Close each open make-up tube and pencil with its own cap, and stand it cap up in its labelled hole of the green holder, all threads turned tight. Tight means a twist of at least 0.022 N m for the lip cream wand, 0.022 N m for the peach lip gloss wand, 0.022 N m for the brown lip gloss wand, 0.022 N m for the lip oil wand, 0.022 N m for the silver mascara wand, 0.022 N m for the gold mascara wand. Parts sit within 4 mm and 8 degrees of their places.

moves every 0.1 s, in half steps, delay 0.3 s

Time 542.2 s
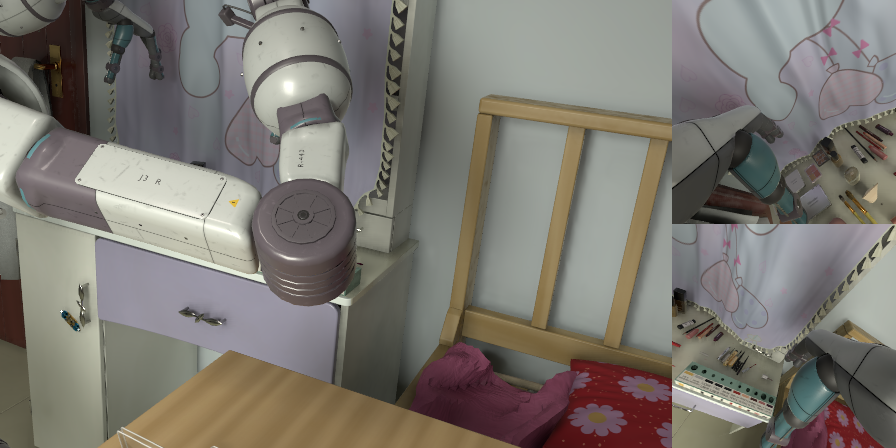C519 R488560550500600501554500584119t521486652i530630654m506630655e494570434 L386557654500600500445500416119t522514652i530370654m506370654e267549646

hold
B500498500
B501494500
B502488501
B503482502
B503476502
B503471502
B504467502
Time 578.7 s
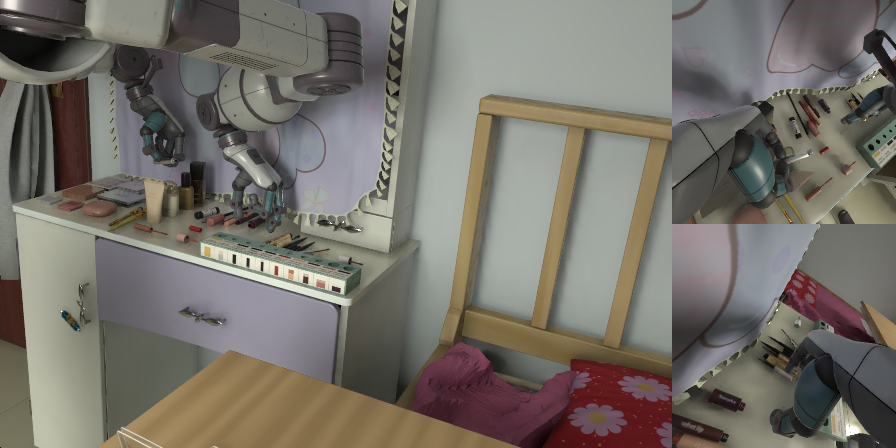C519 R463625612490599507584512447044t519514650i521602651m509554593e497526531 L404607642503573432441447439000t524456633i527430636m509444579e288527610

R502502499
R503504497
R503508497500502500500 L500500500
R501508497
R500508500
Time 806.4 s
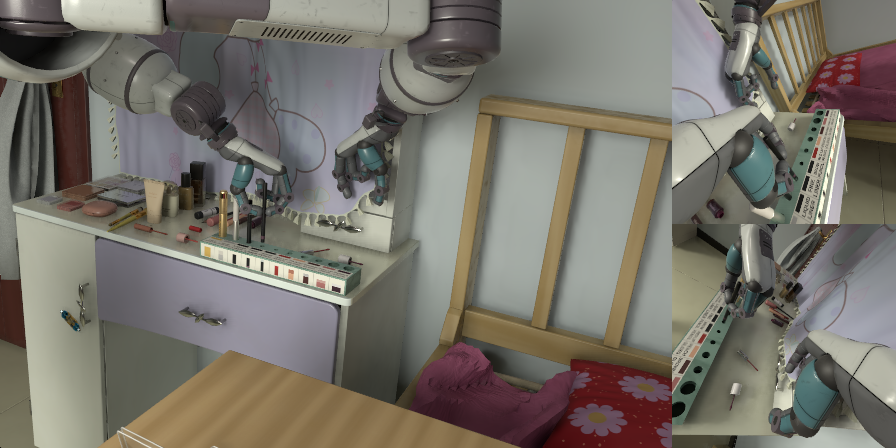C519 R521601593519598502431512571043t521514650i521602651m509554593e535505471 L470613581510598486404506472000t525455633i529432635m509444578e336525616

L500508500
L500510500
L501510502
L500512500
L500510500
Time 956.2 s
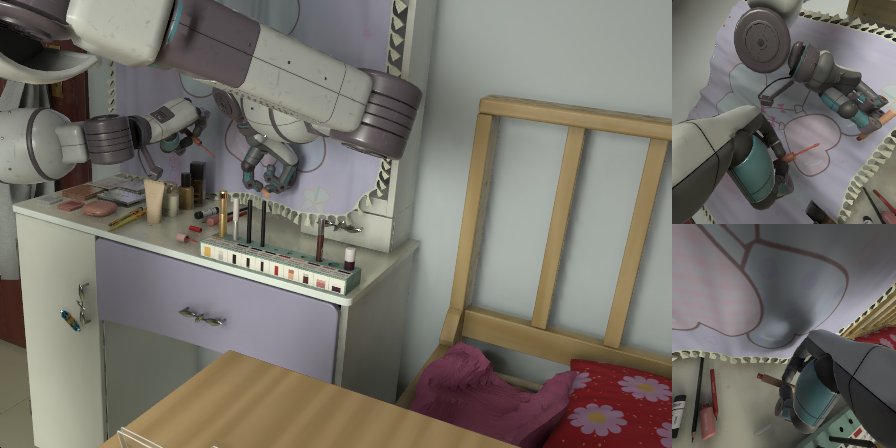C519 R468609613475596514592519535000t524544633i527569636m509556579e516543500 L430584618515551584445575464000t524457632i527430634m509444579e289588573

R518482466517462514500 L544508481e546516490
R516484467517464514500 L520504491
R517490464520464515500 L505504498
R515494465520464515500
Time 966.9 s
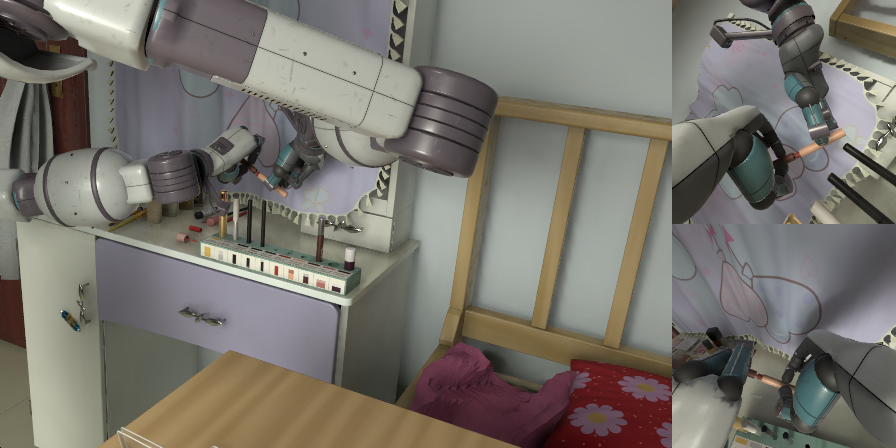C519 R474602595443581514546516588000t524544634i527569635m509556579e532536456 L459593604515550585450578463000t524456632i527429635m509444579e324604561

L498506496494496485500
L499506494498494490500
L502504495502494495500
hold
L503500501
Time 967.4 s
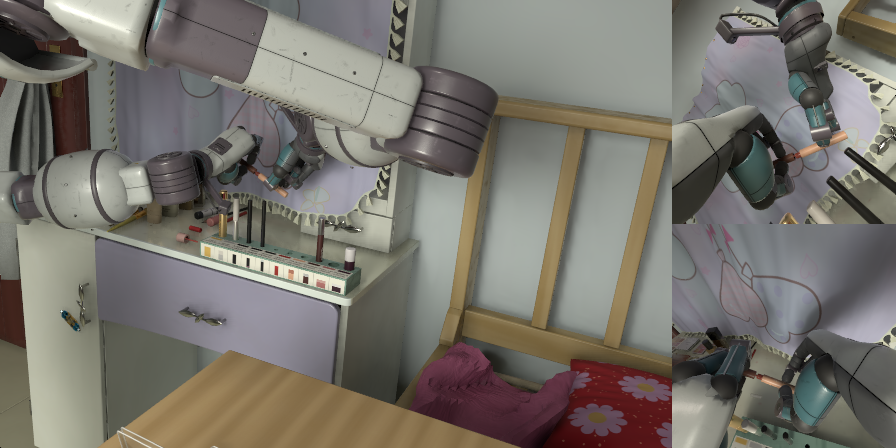C519 R474602595443581514546516588000t524544634i527569635m509556579e532536456 L458594604516551584455580460000t524456632i527429635m509444579e324606559

L503500503
L504500505
L504500505
L504498505t502493497i501508496
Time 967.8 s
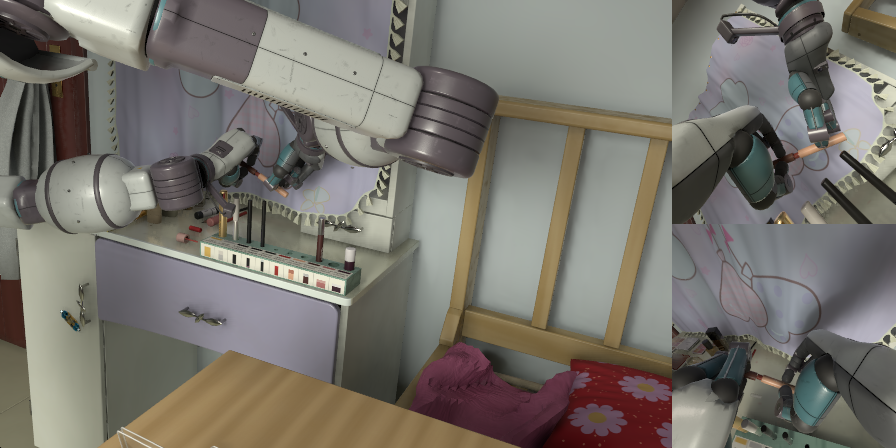C519 R475602595443581514546516588000t524544634i527569635m509556579e532536456 L459594603516550585459582459000t523456632i527429635m509444579e325607557

L505494502
L503494501500498500500
hold
L501504502
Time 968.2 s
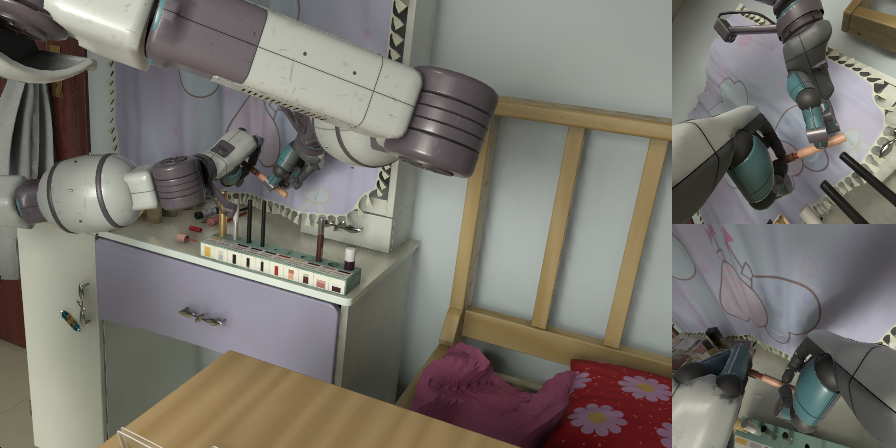C519 R475602595443581514546516587000t524544634i527569635m509556579e532536456 L459594604516550585459582459000t523456632i527429635m509444579e326606557

L497510503
L496512502
hold
L500500500500502500500
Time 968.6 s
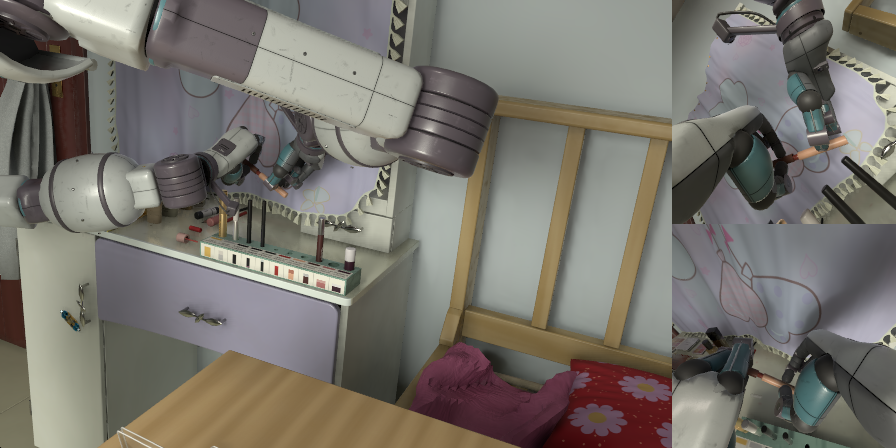C519 R474602595443581514546516587000t524544634i527569635m509556579e532536456 L460593604515550585459581459000t523456632i527429635m509444579e327607557

L502496499498506501500
L501494497496508502500
L501496497495510502500
L499498498496508502500
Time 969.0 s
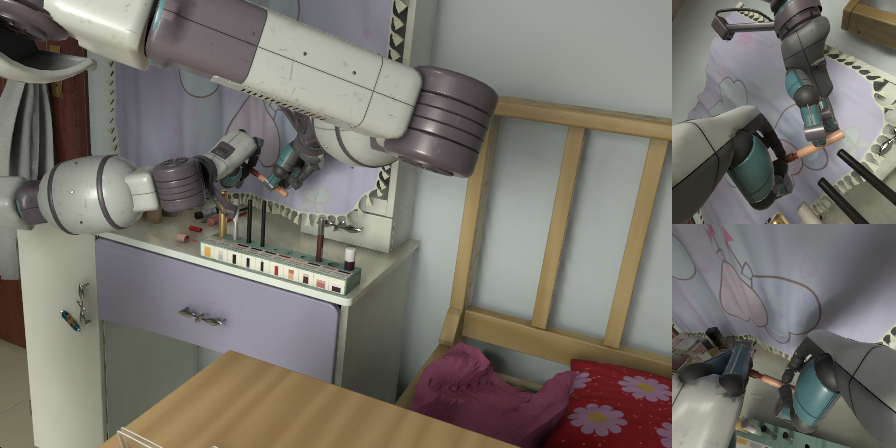C519 R475602595443581514546516587000t525544634i527569635m509556579e532536456 L459595604515550585459581459000t523456632i527429635m509444579e326607557

L499500498
L499500498500502500500
hold
hold
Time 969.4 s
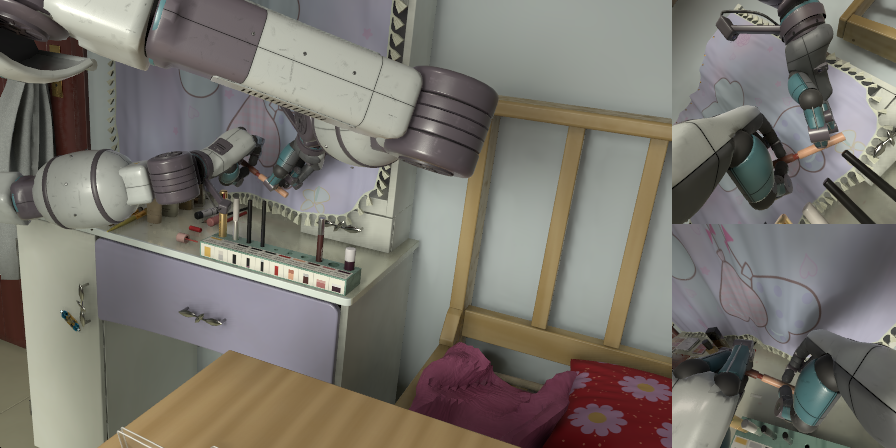C519 R475602595443581514546516587000t524544634i527569635m509556579e532536456 L460594604519553583456580459000t523456632i527430635m509444579e323605559

hold
L502500499502498504500
L502498499504496505500
L502500499505496507500t503493498
L500502500505496507500
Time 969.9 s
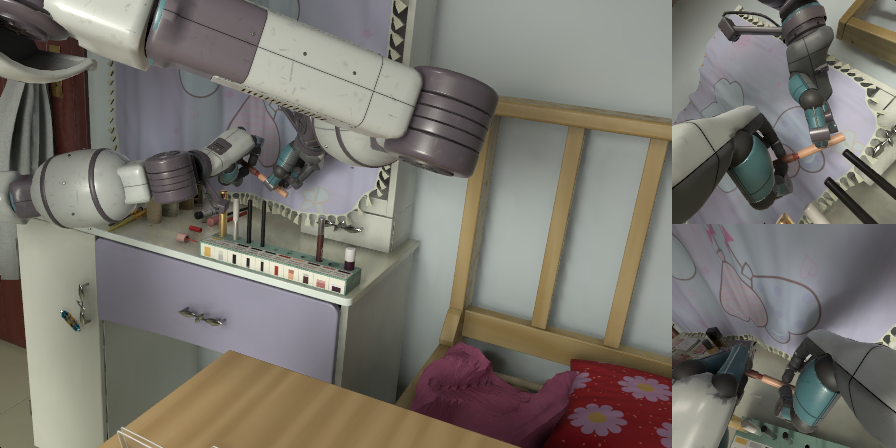C519 R474602595443581514546516587000t524544634i527569635m509556579e532536456 L459594604520553582455580460000t523456632i527430635m509444579e322605559

hold
L501504502
L499504503
hold
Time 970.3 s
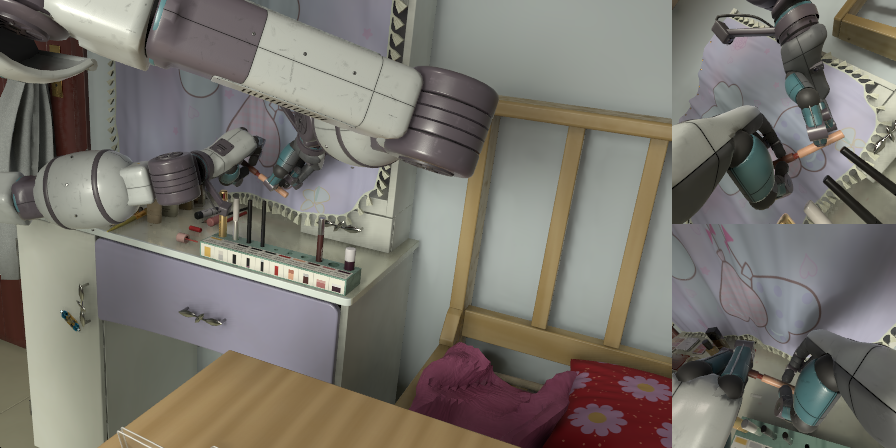C519 R475602595443581514546516587000t524544633i527569635m509556579e532536456 L459594604516551584453579461000t524456633i527430635m509444579e324606559

L497504499
L497504497
L496504495
L499500498
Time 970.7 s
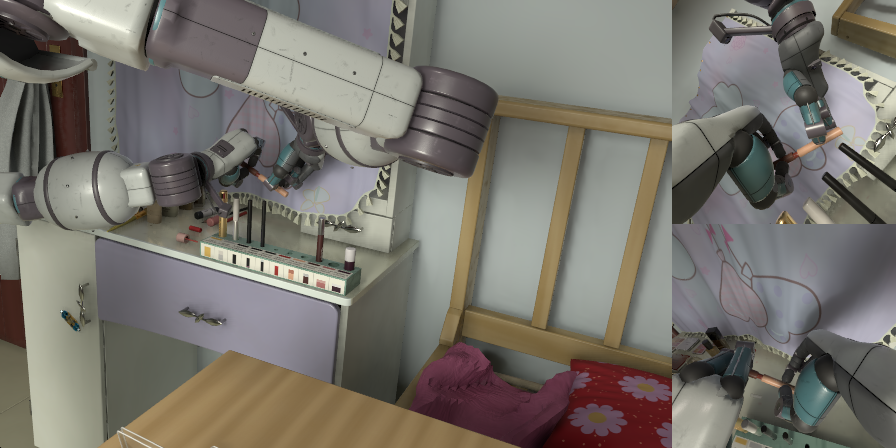C519 R475602595443581514546516587000t524544634i527569635m509556579e532536456 L459595604516551585452579461000t524456633i527430635m509444579e324606559

L504498505
L509494511
hold
L503498503
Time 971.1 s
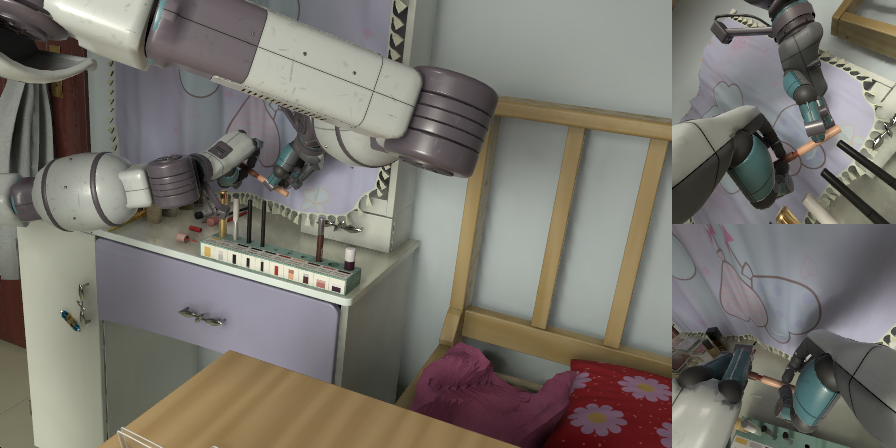C519 R474602595443581514546516587000t524544634i527569635m509556579e532536456 L458595603516551585452579461000t525456633i527430635m509444579e323606558

L498500496499502498500
L497500493496502495500
L496500495495504493500
L498498496495504493500
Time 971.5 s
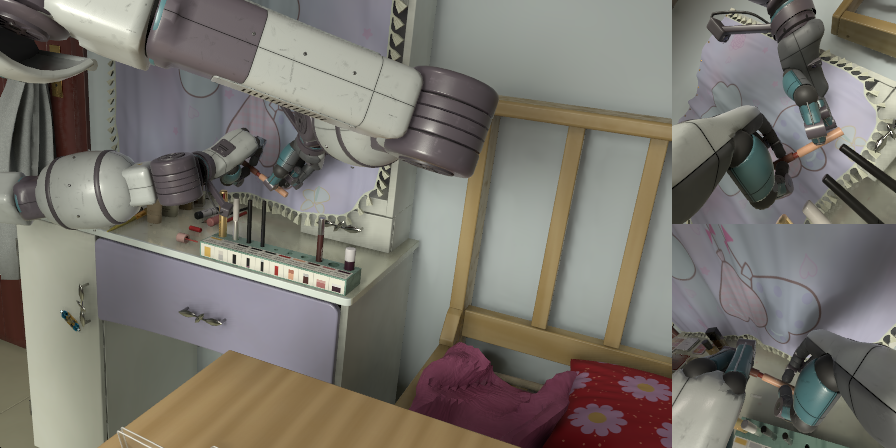C519 R475602595443581514546516587000t525544634i527569635m509556579e532536456 L460595605516551585452579461000t524456633i527430635m509444579e324606559

Rt501508496
hold
hold
L503498501493496503500
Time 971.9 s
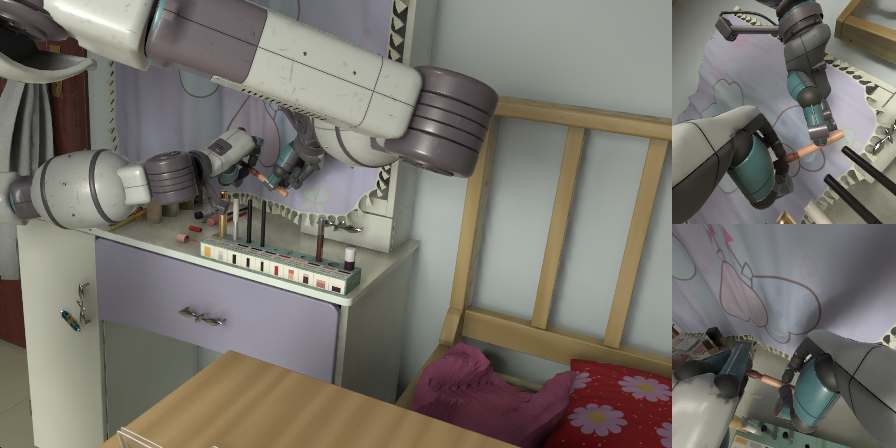C519 R474602595443581514546516587000t525544634i527569635m509556579e532536456 L459595604520553583454580460000t524456633i527430635m509444579e322606558

L503498501480490509500
L503496503472486515500
L503498501469486518500
L503498501467486519500
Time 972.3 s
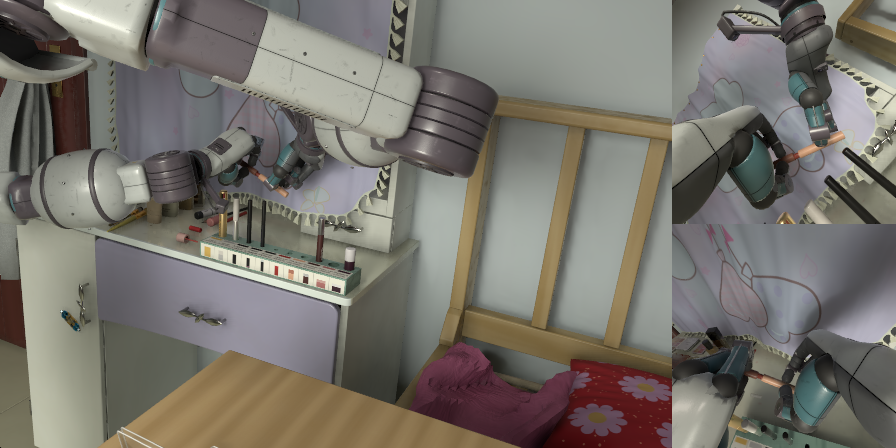C519 R474602595443581514546516588000t524544633i527569635m509556579e532536456 L459595604519554582454579459000t524456633i527430635m509444579e323606558

L503498501467484519500
hold
L500500500504502498500
L497504499525512487500
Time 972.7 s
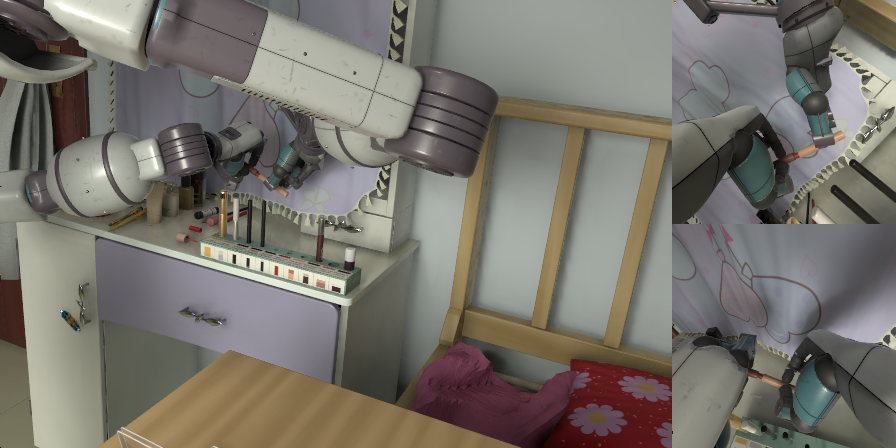C519 R474602595443581514546516587000t524544633i527569635m509556579e532536456 L459595604505571570451563440000t524456633i527430635m509444579e333607555

L495504498533514481500
L497502499
L501500502496498502500
L505498502475490513500
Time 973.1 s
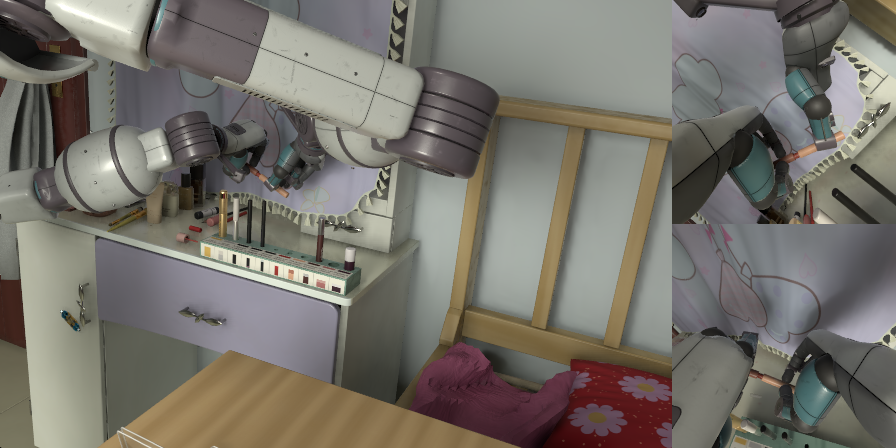C519 R475603595443581514546516587000t524544633i527569635m509556579e532536456 L459595604504572569451561438000t524456633i527430635m509444579e334608555

L505498502466486517500
L503500501
L500500500505502498500
L497504497525510487500
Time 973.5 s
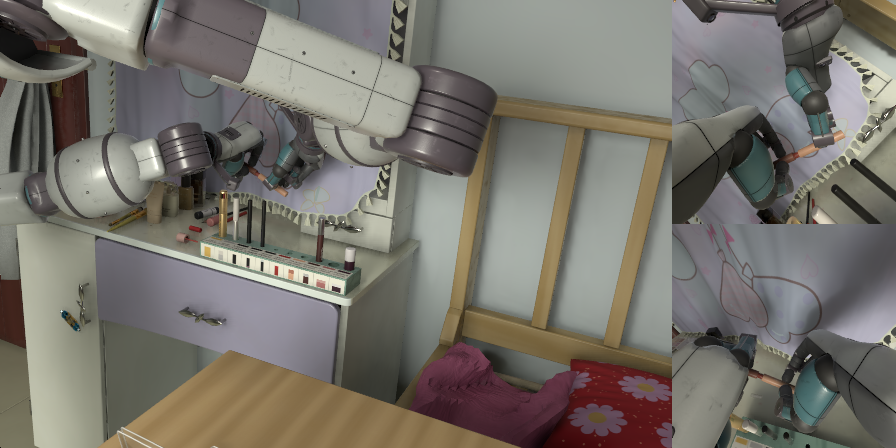C519 R474602595443581514546516587000t524544633i527569635m509556579e532536456 L459595604507569572452565442000t524456633i527430635m509444579e333608554

L495502498534514483500
L497500497533514481500
L498502496533516481500
L498504496527512486500
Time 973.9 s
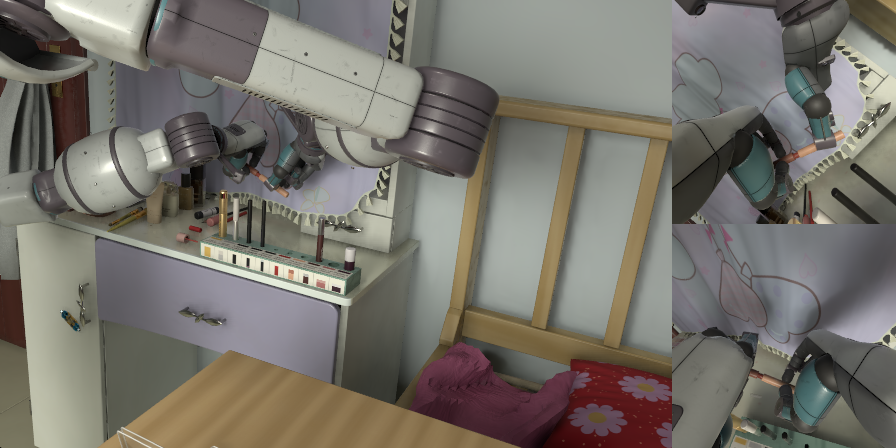C519 R475603595443581514546516587000t524544633i527569635m509556579e532536456 L459595604502574567451559436000t524456633i527430635m509444579e334609553

L499502498516508493500
hold
hold
hold
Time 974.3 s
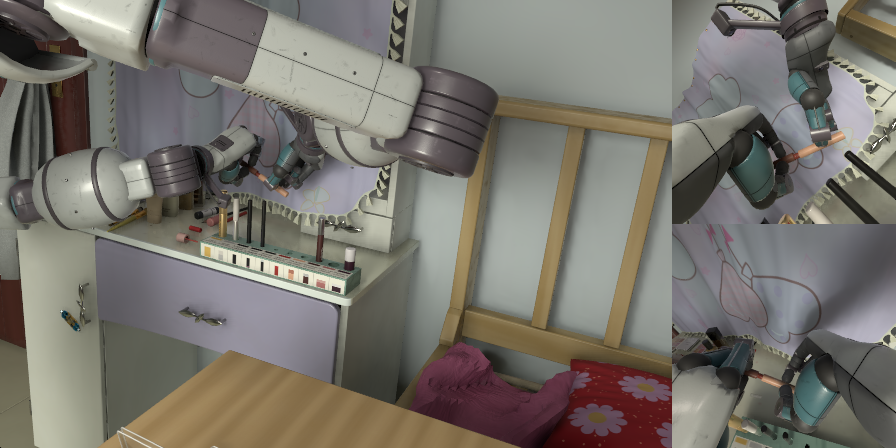C519 R474602595443581514546516587000t524544633i527569635m509556579e532536456 L459595604518555581454578457000t524456633i527430635m509444579e323608554

L498500501
L496500502
L496498502
L496498502
hold
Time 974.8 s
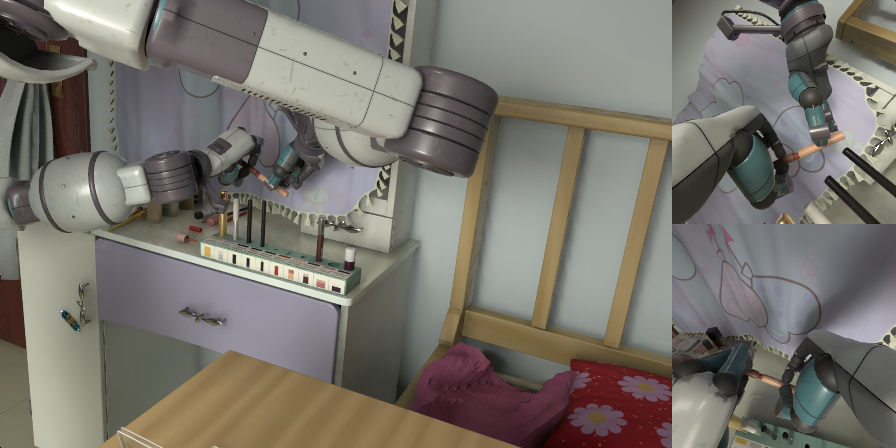C519 R475602595443581514546516588000t524544633i527569635m509556579e532536456 L459594604520553582454580460000t524456633i527430635m509444579e322608554

hold
hold
hold
L503500501502502504500
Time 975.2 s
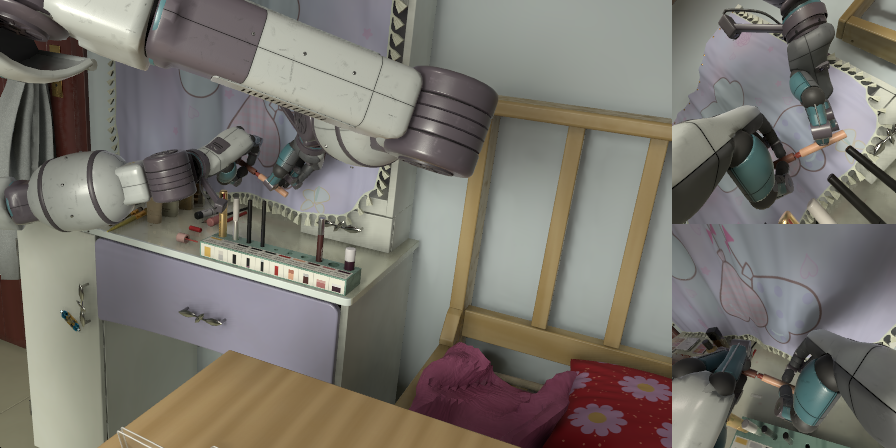C519 R474602595443581514546516588000t524544633i527569635m509556579e532536456 L459594604520553582454580460000t524456633i527430635m509444579e321608554

L504500498502502505500
L503498497502498505500
L503500497503496503500
L503500497
L502502499501500502500
L501502502
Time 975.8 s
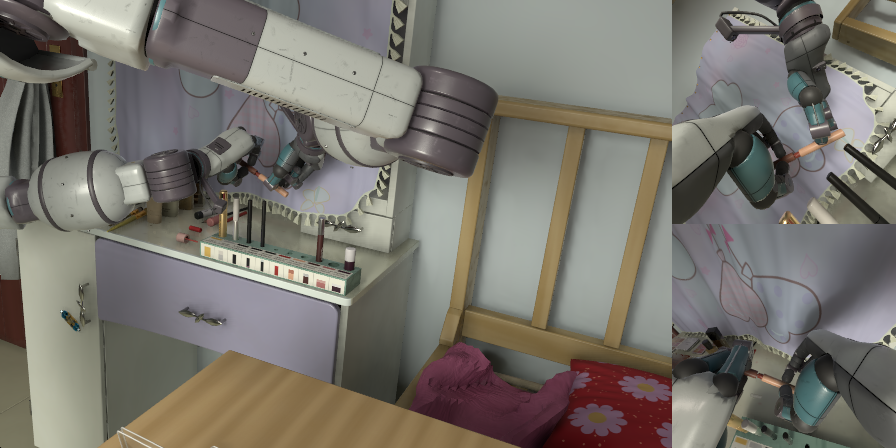C519 R474602595443581514546516587000t524544633i527569635m509556579e532536456 L459594604519553583452579461000t525456633i527430635m509444579e322608555

L502504505
L502506505
L501506502
L497508499
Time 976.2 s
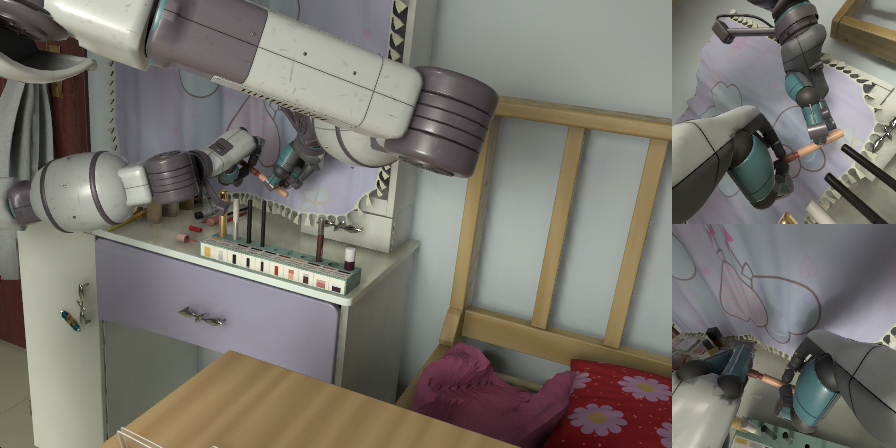C519 R475602595443581514546516588000t524544633i527569635m509556579e532536456 L459594604518552584451579462000t525456633i527430635m509444579e323608554

L496506500
hold
L503498501
L509494505
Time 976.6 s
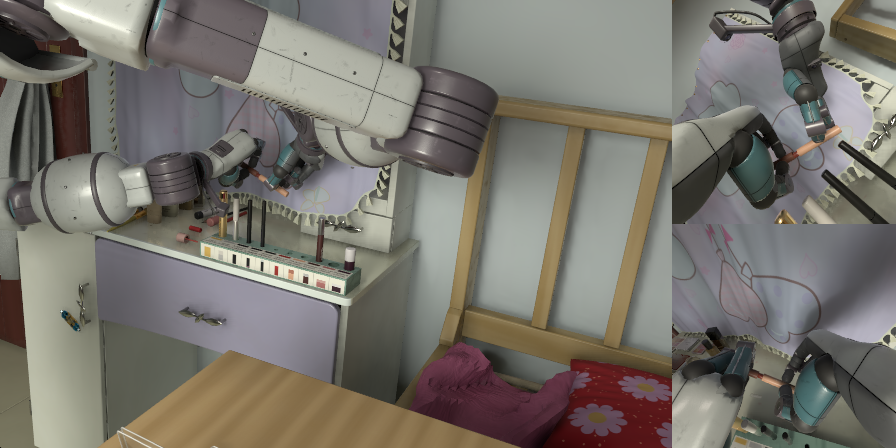C519 R475603595443581514546516587000t525544633i527569635m509556579e532536456 L459596604518552584451578462000t525456633i527430635m509444579e322608554

L510492507
Rt501507497i502492495 L506494504
L500498500499500498500
L497502497497504497500
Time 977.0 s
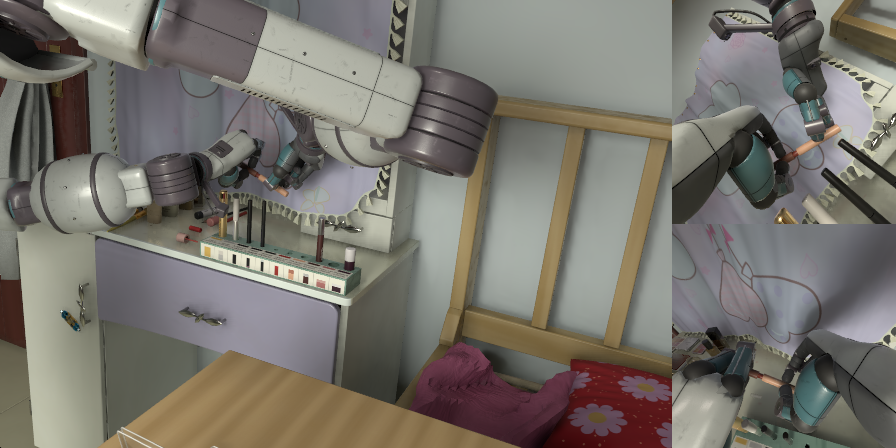C519 R474602595443581514546516587000t525544633i527569635m509556579e532536456 L459595605518552584451579462000t525456633i527430635m509444579e323608554

R499500498502500499500 L494502496496506495500
L497500497493508494500
R500500500 L499500498493506494500
L500500500
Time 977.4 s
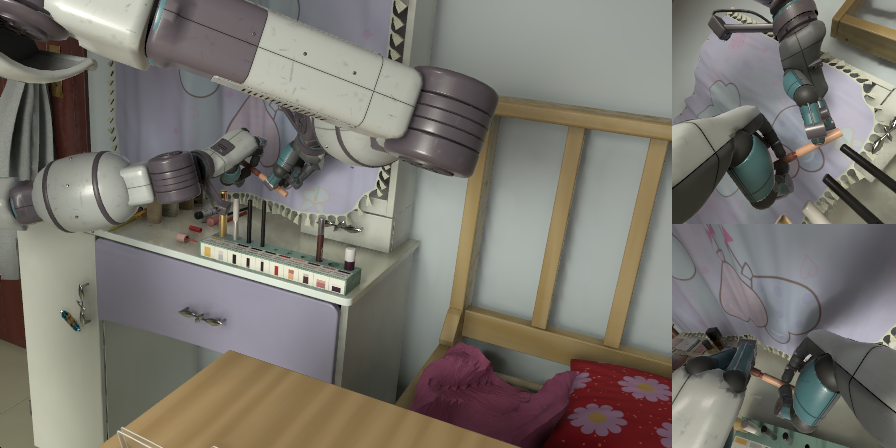C519 R475602595443581514546516587000t525544633i528569635m509556579e532536456 L460595605519553583452579461000t525456633i527430635m509444579e323608554

hold
hold
hold
L502500499501502502500
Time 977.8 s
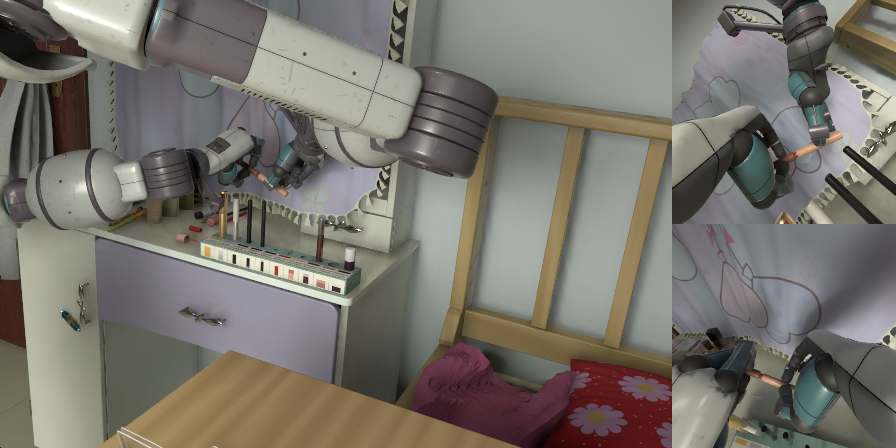C519 R474602595444581515546515588000t525544633i528569635m509556579e532536456 L460595604524555580453579460000t525456633i527430635m509444579e320608555

L502500499502504504500t500492497
L502500499
hold
L504502498
L504502498
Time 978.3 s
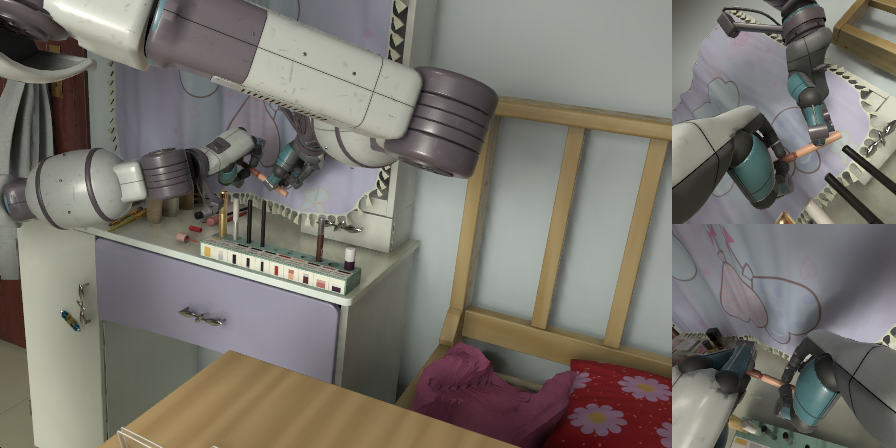C519 R474602595444581515546515588000t525544633i528569635m509556579e532536456 L460595604524555580451578461000t525456633i527430635m509444579e320607555

L505502498
hold
hold
hold
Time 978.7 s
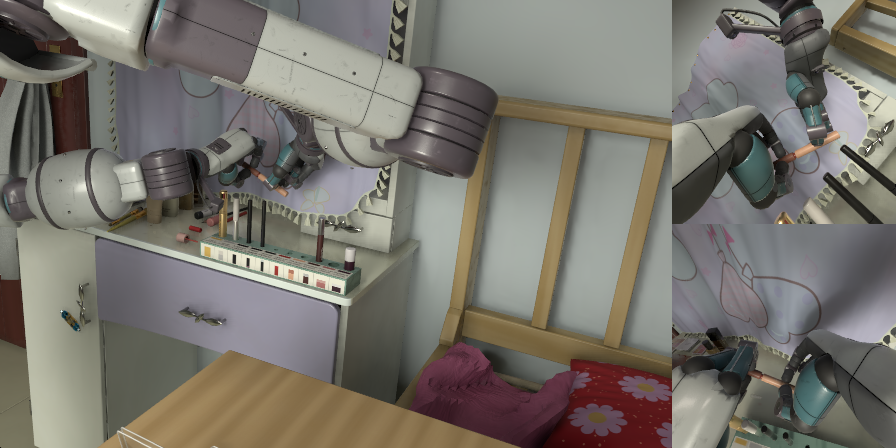C519 R474602595444581515546516588000t525544633i528569635m509556579e532536456 L461595604525555580451578462000t524456633i527430635m509444579e320607555

Lt501496499i501504498
L502500499499502503500t500501500i500501500
Li500499500
L500500500500500500500
Lt500501500i500499500
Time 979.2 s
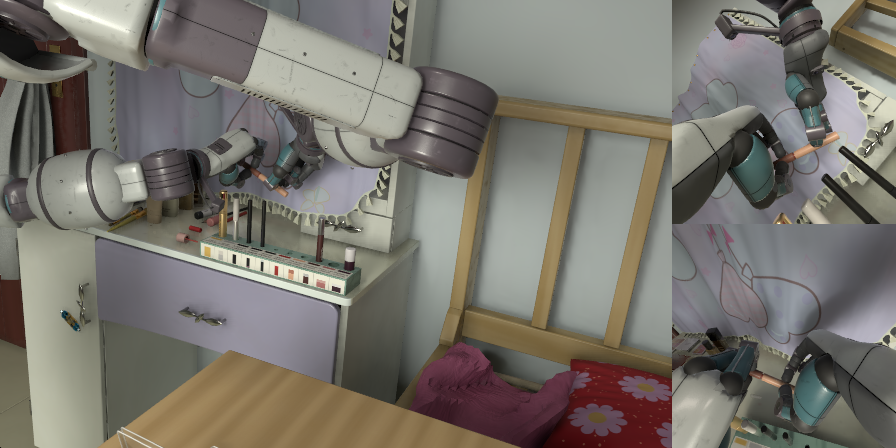C519 R475602595444581515546516588000t525544633i528569635m509556579e532536456 L461596604525555580451578462000t524456633i527429635m509444579e320607555

Li500498500
Lt500505500i499494500m500500501
L499500498t501510500i499491499m500501506
L499496494t501508500i499492499m500500507
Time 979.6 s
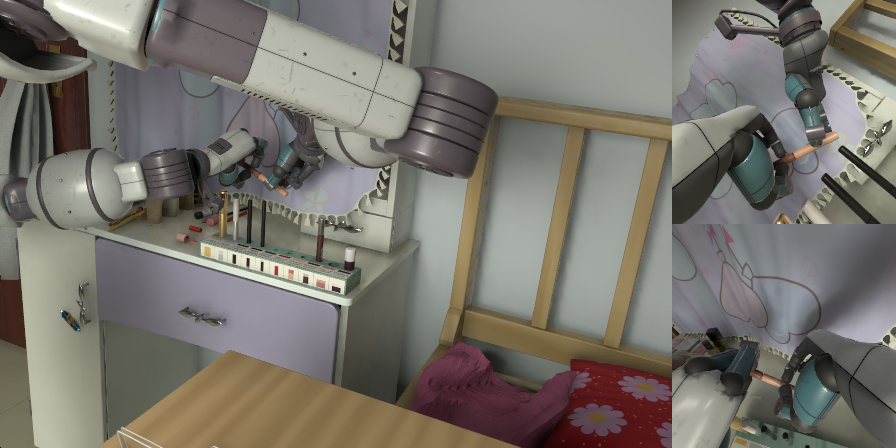C519 R474602595443581515546516588000t525544633i528569635m509556579e532536456 L461596604525555580450578462002t524458633i527428635m509444579e320607555

L496492486t500504500i499495500m500500507
L490484483497504499500m500500507
L484480483495510498500t500499500m500501506
R496498502499498503500 L472474497488524497500m500501505e437470541
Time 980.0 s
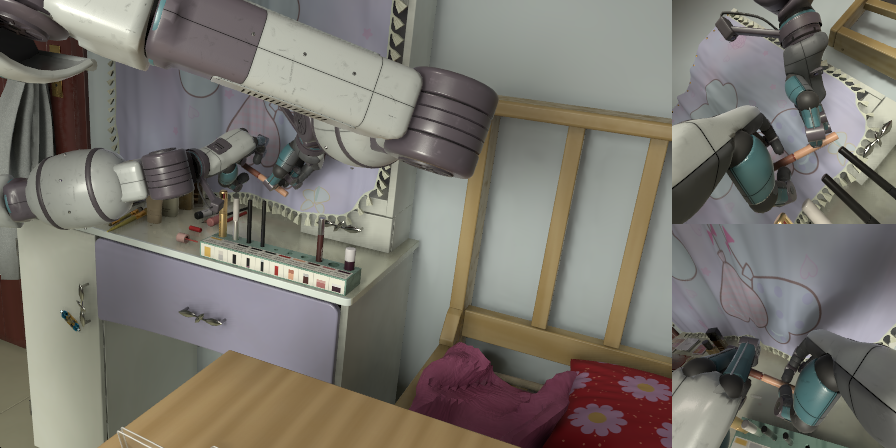C519 R474602595443581515546516588000t525544633i528569635m509556579e532536456 L461595603525555580450578462014t524466633i526419635m509444585e320607555

R488494503496498506500 L463472510480538494500e403448563
R476486506491496509500 L453468523473552492500e373426574
R466478508488494512500 L451468524469560490500m500500501e362402583
R460470509485492515500 L451466524470564487500e359374591
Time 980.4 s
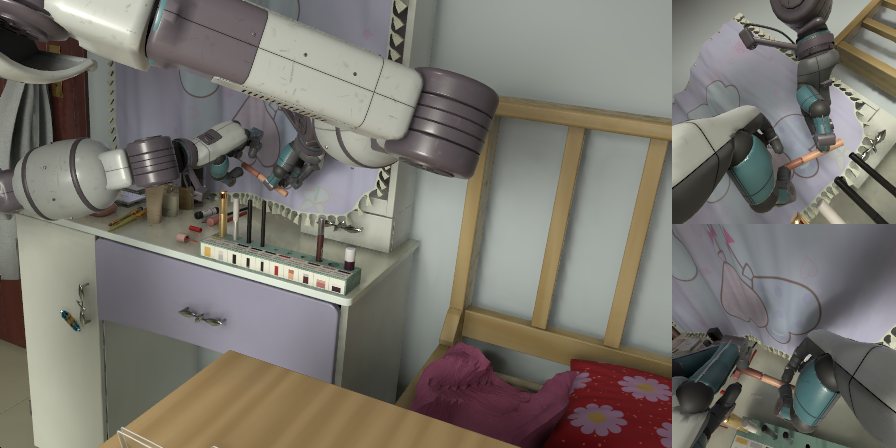C519 R474602595443581515545516588000t525544633i528569635m509556579e532536456 L458592600531558575448577462014t524466633i526418635m509445591e315606557

R456470509482492519500 L451468524469568485500e370356591
R452468510482492519500 L455468527468570481500e391354579
R451468508482490519500 L456472528469568479500
R456468509484490518500 L458474529471566478500
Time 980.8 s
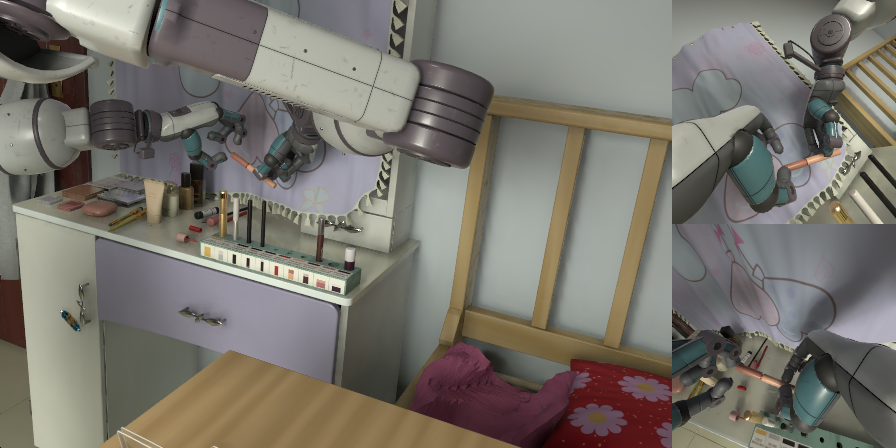C519 R467597596435576505539528588000t525544633i528569635m509556579e532535461 L449585603561567542439574471013t524466633i526418635m509446593e289588573

R462472508483492516500 L460478529472564477500
R468478506486494513500 L465480531474562476500
R478484505491496509500 L469484529473560475500e537468538
R486492502496496506500 L476488524478552479500
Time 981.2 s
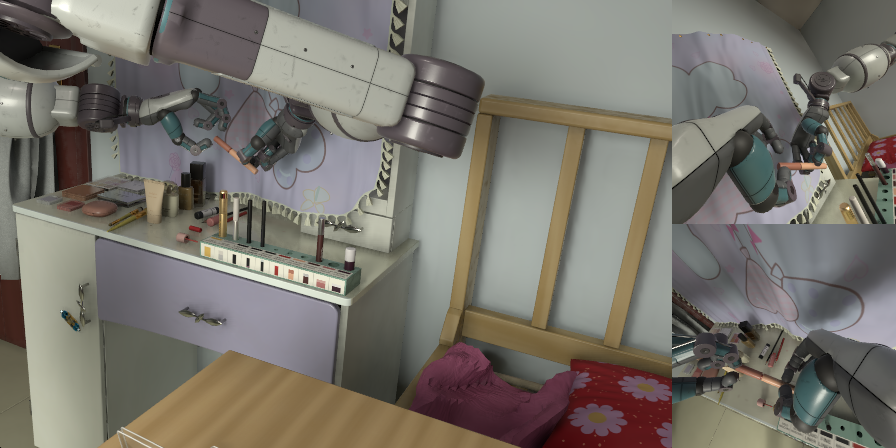C519 R458591597427568494531541586000t525544633i528569635m509556579e531534469 L443580605578562502439577483013t524466633i526418635m509446593e272562587

L482494514485538485500
L491496509491522491500
hold
L500500500
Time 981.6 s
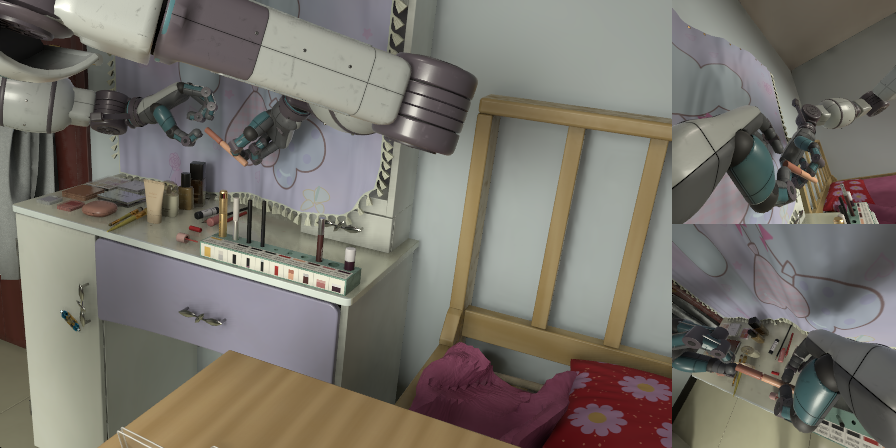C519 R452588598423562486524549584000t525544633i528569635m509556579e529534474 L436576609579545459448585492013t524466633i526418635m509446593e277553595

hold
hold
L503504497
L509508491500498500500
